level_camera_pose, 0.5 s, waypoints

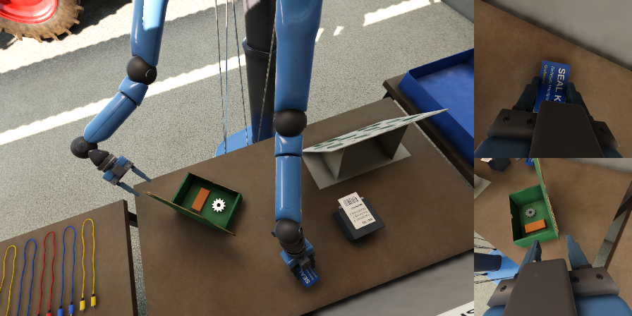R -429 729 270, 63 67 -40, -53 0 -84, 52. L 132 866 2, 27 86 -43, -85 0 -53, 55. Base. Camera 1717, -10 89 45, 99 11 0
R393682317563567460447500416052 L533716250527586457415500447055 B500500500

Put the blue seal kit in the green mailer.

R393682318563567460446500416052 L503699283516583446404499470053
